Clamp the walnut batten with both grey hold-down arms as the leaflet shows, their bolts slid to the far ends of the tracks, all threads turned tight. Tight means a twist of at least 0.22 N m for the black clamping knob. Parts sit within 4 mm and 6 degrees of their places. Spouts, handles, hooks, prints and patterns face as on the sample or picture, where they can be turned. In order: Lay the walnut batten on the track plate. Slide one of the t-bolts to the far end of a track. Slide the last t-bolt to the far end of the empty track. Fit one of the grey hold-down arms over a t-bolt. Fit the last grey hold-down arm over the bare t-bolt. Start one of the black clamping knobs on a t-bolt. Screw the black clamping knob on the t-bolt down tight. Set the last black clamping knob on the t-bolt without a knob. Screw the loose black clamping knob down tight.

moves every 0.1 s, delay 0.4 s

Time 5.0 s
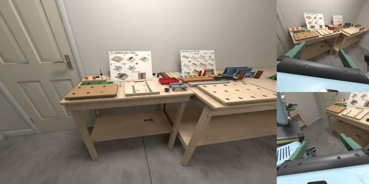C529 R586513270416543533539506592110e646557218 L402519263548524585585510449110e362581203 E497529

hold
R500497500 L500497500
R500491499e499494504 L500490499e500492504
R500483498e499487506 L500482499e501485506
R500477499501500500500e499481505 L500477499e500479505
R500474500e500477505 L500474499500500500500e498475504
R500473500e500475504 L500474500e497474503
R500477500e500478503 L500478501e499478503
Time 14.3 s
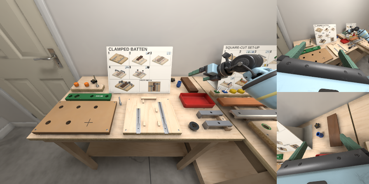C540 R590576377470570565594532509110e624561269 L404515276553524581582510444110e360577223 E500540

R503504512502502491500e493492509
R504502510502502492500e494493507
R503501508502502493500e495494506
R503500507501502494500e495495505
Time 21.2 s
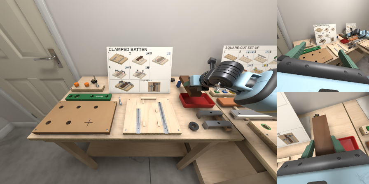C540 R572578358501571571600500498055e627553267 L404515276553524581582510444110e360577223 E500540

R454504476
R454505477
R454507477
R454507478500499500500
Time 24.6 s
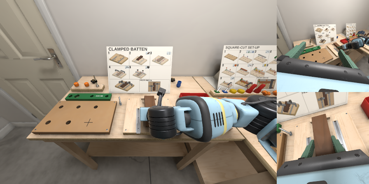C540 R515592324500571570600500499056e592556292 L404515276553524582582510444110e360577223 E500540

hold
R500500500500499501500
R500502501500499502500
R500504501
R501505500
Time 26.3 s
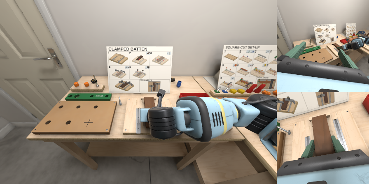C540 R515594324500571570600501500055e593555292 L404515276553524581582510444110e360577223 E500540

hold
hold
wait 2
R501490500
R505480500500500499500
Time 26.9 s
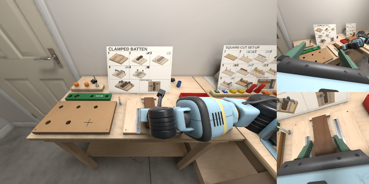C540 R515594324499571570600501500072e593555292 L404515276553524581582510444110e360577223 E500540

R516476503500498499500
R527478506500497500500
R538481508500496500500
R544484509500494500500e551488470
R546486508500494500500e549488465
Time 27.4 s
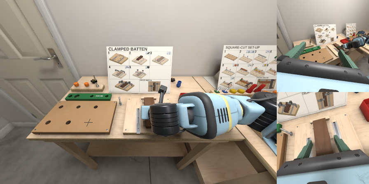C540 R517588324500571570600500501072e593553292 L404515276553524582582510444110e360577223 E500540

R546485505501494500500e547491460
R546484502500493500500e544492456
R546484500500493500500e540493453
R546483497500493500500e534493451
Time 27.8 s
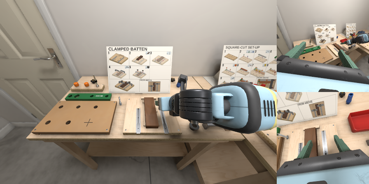C540 R534580328494571570600500508072e611548283 L404515276553524581582509444110e360577223 E500540

R546482494500493500500
R544483490500493500500
R542483487500493499500
R539481483501492499500
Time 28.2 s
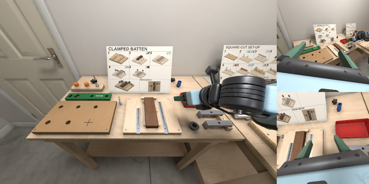C540 R554573328487571569598500518072e630544263 L404515276553524581582510444110e360577223 E500540

R535482480501492500500
R526486482500494500500
R516491487500496500500
R508496494
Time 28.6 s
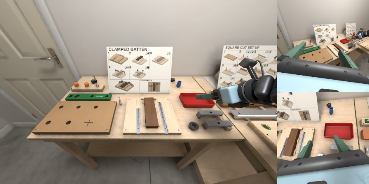C540 R574566324480571567596500529072e642542241 L404515276553524581582510444110e360577223 E500540

hold
hold
hold
hold
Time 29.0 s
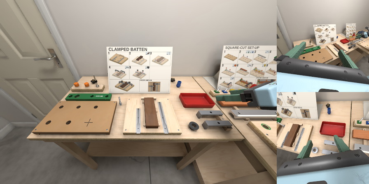C540 R584560317474570566593500537072e646541223 L404515276553524581582510444110e360577223 E500540

L500500501
L500500503
L501501505499501499500
L501501506499501498500e501501505
L502501508499501497500e501502507
L502502511498501497500e501501507
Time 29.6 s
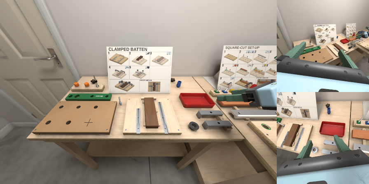C540 R584560317474570566593500537072e646541223 L404515276553524582582510444110e360577223 E500540

L503502512498501497500e502501509
L504502514498502497500e502501509
L504503516498502497500e502501509
L505504518497502497500e502501510
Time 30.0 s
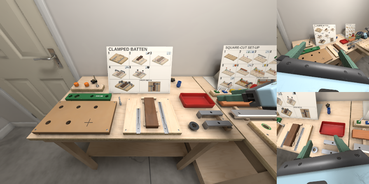C540 R584560317474571566593500537072e646541223 L405515279555523580582507443110e361577224 E500540

L507504519497502497500e502501510
L508505521497502496500e503502512
L509506522496502496500e504502514
L512507523496503497500e504501515
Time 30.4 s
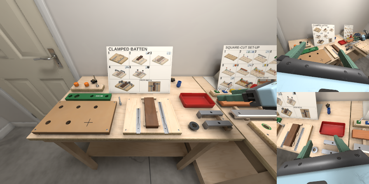C540 R584560317474571566593500537072e646541223 L406516285558524578580501440110e361578228 E500540

L513508524496503497500e504500514
L515509526496503497500e505500516
L517509526496502498500e505499517
L519511526495502498500e505499516
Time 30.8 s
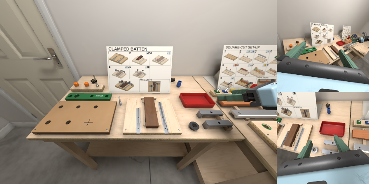C540 R584560317474571566593500537072e646541223 L410518294562525575578493438110e362578234 E500540

L521512526495503499500e506498517
L522513526495503500500e506498518
L524514526495502500500e506497518
L526515525495502501500
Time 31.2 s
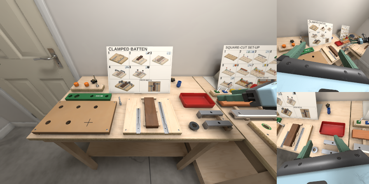C540 R584560317474571566593500537072e646541223 L417522305566527570575486435110e364578240 E500540

L527516524496502501500
L527518522496502502500e507496516
L528519521496503503500e506493516
L528520520496502504500e506492516
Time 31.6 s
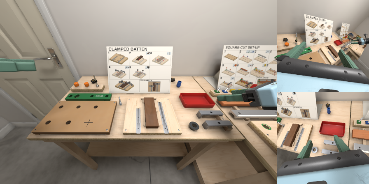C540 R584560317474571566593500537072e646541223 L427528317569532565572480433110e367577248 E500540

L528521518496502504500e506492515
L527522517496502504500e507492515
L526523515497501505500e507492514
L525523514497501506500e506491514
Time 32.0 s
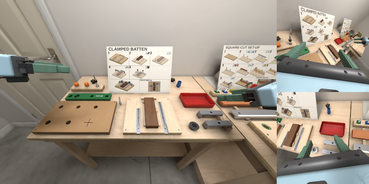C540 R584560317474571566593500537072e646541223 L439536327571538559569478432110e370574256 E500540

L523524513497501507500e505489513
L521524511498501507500e506491512
L519523510498501506500e505492510
L517524509498501506500e505491510
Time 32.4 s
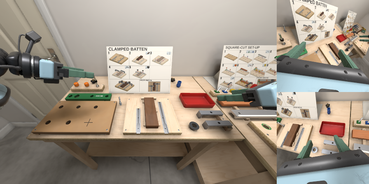C540 R584560317474571566593500537072e646541223 L452545334569546555569479431110e373571263 E500540

L514523508499501507500e505491509
L512522507500501507500e505491508
L511521506500500507500e503490507
L509520505499500506500e504492507
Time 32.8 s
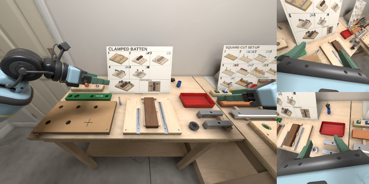C540 R584560317474570566593500537072e646541223 L461556339565555552570483430110e376567268 E500540

L507518505499500506500e503493506
L505517504500500506500e503493505
L504516503500501505500e502494504
L502513503500501504500e503495504
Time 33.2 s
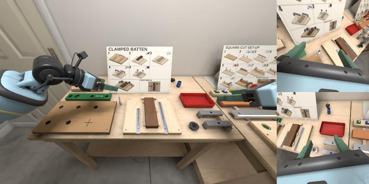C540 R584560317474571566593500537072e646541223 L467566343560562551570490430110e378563272 E500540

L501511503500500504500e502495503
L501509503500500504500e502495503
L501508502500500503500e501496502
L501505501e500497501
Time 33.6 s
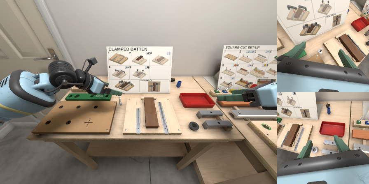C540 R584560317474570566593500537072e646541223 L470574344555567550570495429110e380559275 E500540

L500503500500500501500
hold
hold
L501502500500500500460
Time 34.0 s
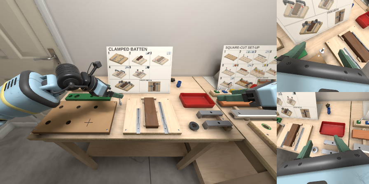C540 R584560317474570566593500537072e646541223 L471578346551570550570499429110e381558276 E500540

L501509500500500500460
L500517500500500500460
L500520500501500500460
L500518500501500500460
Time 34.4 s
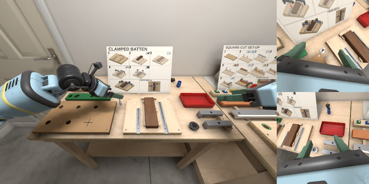C540 R584560317474570566593500537072e646541223 L471579346550571550570500429110e381557276 E500540

L500511500500500500461
hold
hold
hold
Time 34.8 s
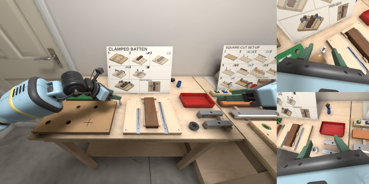C540 R584560317474570566593500537072e646541223 L471586346550570550570500429056e380560275 E500540

L507507502
L514514504500499500497
L515517506
L511517507
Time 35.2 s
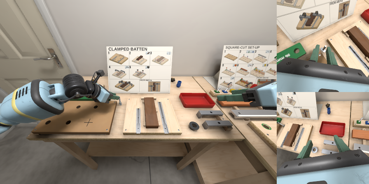C540 R584560317474570566593500537072e646541223 L471588346550570550571500429024e380561275 E500540

L508516507
L507514507
L504508504
hold
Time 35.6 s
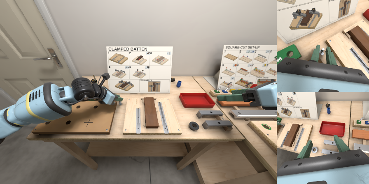C540 R584560317474571566593500537072e646541222 L476593348550570550571500430021e384564277 E500540

hold
L500500500500500500479
hold
hold
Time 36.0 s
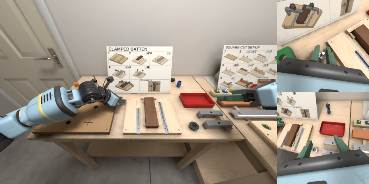C540 R584560317474571566593500537072e646541222 L479598350550570550571500430021e387567279 E500540

hold
hold
hold
L501489499
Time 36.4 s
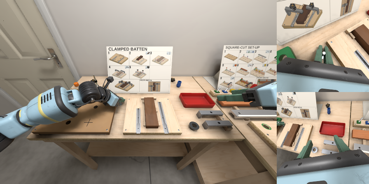C540 R584560317474570566593500537072e646541223 L479598350550570550571500430007e388567279 E500540

L504478498500501500500e500487505
L513470493500502500500
L523469486500503500500
L533471480500505500500
L539476476500506500500
L543482475500505500500
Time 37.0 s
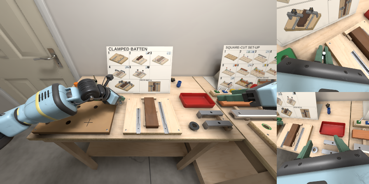C540 R584560317474571566593500537072e646541222 L479593349550570550571500429006e388565280 E500540

L545487475500503500500e529493517
L546490474500502500500e533493517
L546492474500502500500e536495516
L546494475500502500500e539495515
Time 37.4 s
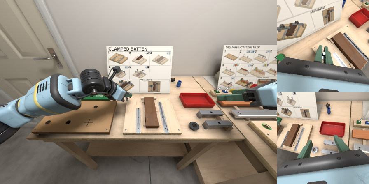C540 R584559317474570566593500537072e646541223 L492581341553570547566500425006e394560286 E500540

L546495474500502500500
L544500471500504500500
L540508468500506500500
L531520467500509500500
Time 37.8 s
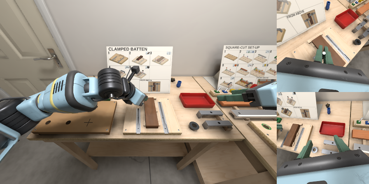C540 R584560317474571566593500537072e646541223 L512576329555570545563500422006e408558293 E500540

L522527468500511500500
L512526475500509500500
L506519483500507500500
L502510491
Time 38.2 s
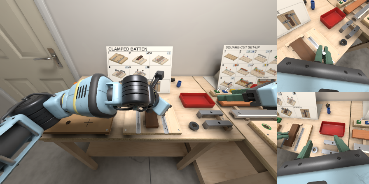C540 R584560317474571566593500537072e646541223 L531577317557571541558500419006e425558297 E500540

hold
hold
hold
L498506500500501500500
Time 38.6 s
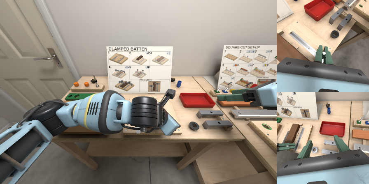C540 R584559317474571566593500537072e646541223 L538587305562571533547501412006e429565296 E500540

L496511498500502500500
L497508498
hold
L500500500
hold
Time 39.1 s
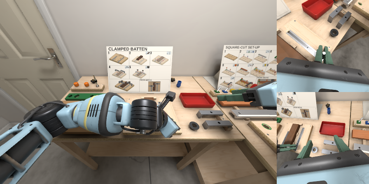C540 R584559317474570566593500537072e646541223 L538589305563571532545500411006e428566296 E500540

hold
L499501501
L499502501
L500504500
L500505500
L500506500e499501499
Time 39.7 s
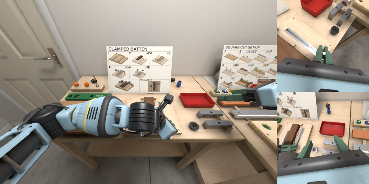C540 R584559317474570566593500537072e646541223 L537591304563571532544500410006e427567295 E500540

L500506500e498499500
L500506500e499502499
L500506500e499504499
L500500500e500498501
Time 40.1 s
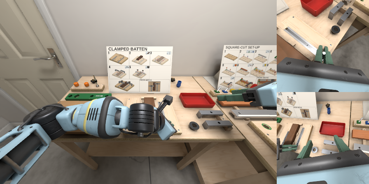C540 R584559317474570566593500537072e646541223 L537592304563571532544500410006e426568295 E500540

Le501498501
hold
hold
hold
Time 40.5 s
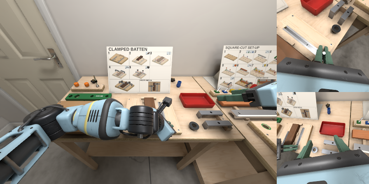C540 R584560317474570566593500537072e646541223 L537594305564570532544500410006e426568295 E500540

hold
L500500506499500500500
L500500512
L500500516
L499500516
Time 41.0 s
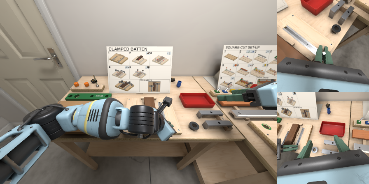C540 R584560317474570566593500537072e646541223 L537594304563571532544500410006e426568295 E500540

L499500516
L499500518
L499500524
L499500529
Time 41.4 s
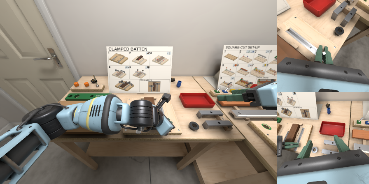C540 R584560317474570566593500537072e646541223 L537594310563571531544500410006e426567295 E500540

L499500532
L499500533e503492502
L498500532
L498500531
